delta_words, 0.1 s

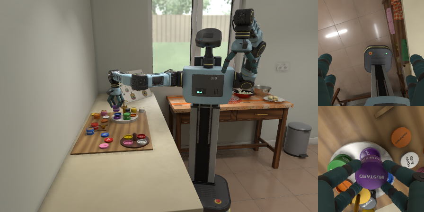R -307 477 1545, -1 100 0, -91 -1 42, 29, tips 21 -21 129, 19 25 131, -19 22 130, -19 -21 130. L 357 151 1019, 0 100 0, -99 0 17, 112, tips 19 66 131, 19 -66 131, -19 -66 131, -19 66 131. Base. Camera 605, 0 30 95, 100 0 0

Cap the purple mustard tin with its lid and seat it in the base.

R right 1 tipaway 0 close 15t498526488i500458477m500460477r500538478 L near 1 B500500500
